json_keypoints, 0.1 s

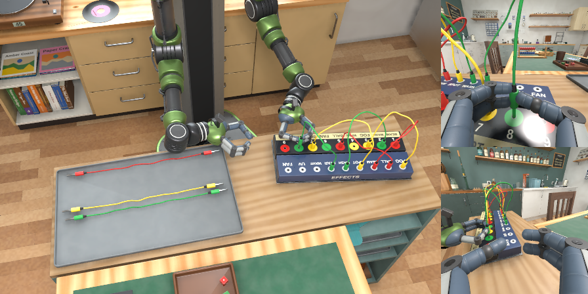R 429 -162 166, 79 60 -14, 61 -78 8, 22, tips 0 -20 130, 12 19 131, -12 19 131. L 493 11 90, 89 -44 -10, -44 -89 -9, 4, tips 0 10 126, 12 -11 130, -12 -11 130. Base. Camera 1018 -742 1269, -46 36 -81, 62 79 0
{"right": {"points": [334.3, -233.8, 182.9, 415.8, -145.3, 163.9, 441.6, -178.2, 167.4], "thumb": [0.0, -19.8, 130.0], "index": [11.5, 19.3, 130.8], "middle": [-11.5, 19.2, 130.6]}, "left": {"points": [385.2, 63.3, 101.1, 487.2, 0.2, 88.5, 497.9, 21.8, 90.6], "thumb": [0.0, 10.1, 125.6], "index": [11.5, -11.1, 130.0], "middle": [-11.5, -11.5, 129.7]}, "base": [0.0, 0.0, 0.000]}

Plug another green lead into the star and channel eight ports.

{"right": {"points": [334.4, -233.8, 182.8, 415.9, -145.4, 163.9, 441.6, -178.2, 167.3], "thumb": [0.0, -19.8, 130.1], "index": [11.5, 19.2, 130.9], "middle": [-11.5, 19.1, 130.7]}, "left": {"points": [385.4, 63.3, 101.0, 488.3, 2.1, 88.6, 497.2, 19.9, 90.3], "thumb": [0.0, -6.6, 113.7], "index": [11.5, 5.4, 119.9], "middle": [-11.5, 3.9, 119.8]}, "base": [-0.1, -0.1, 0.000]}
